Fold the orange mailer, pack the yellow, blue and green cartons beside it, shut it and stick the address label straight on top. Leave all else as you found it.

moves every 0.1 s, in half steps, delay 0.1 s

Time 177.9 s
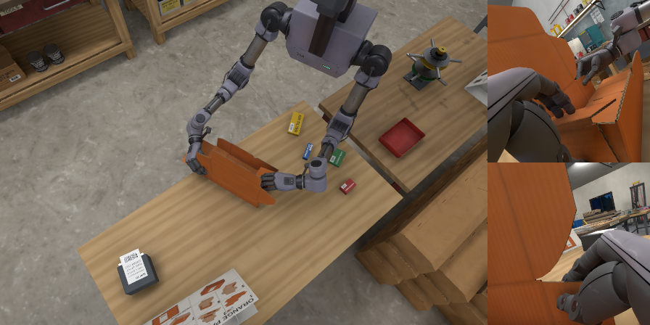C564 R466832396555548431443461428000t515540623i521553626m505550625r489547621l472546609e502809511 L538831384445582515583555500060t514490625i524419625m505412625r485410622l464413609e620813446

L531486507506488500500t500497500i500500501m500503500
L538478516507484502500t500498500i500501501m500504500r500501500
L539474520507482502500t501503500i500498500r501506500
L537472525507480502500t501504500i500497500r500505500
L533472528506480505500
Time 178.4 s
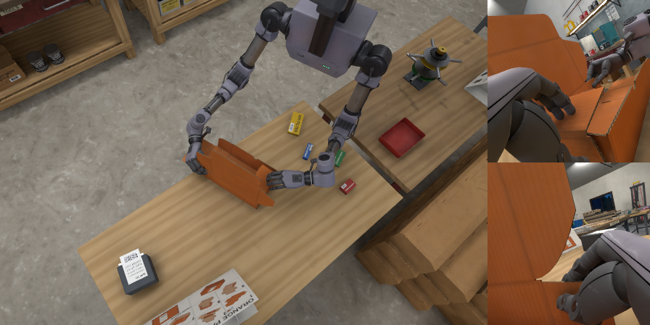C564 R466832396555548431443461428000t515540623i521553626m505550625r489547621l472546609e502809511 L546824387442580511581557515057t515489625i524417626m505416626r486414622l464415610e630817454

L531472533506478507500
L526476530504482505500
L513488517503490503500
hold
hold
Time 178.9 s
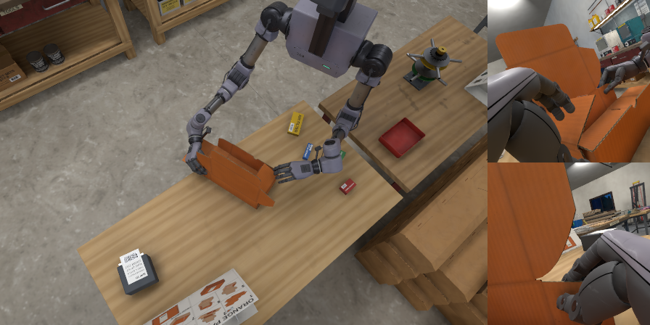C564 R466832397555548431443461428000t515541623i521553626m505550625r489547621l472546609e502809511 L551819392437578505576559527059t515490625i524416626m505416626r486415621l464415610e635818464

hold
hold
hold
Rt499533482 L504502501
hold
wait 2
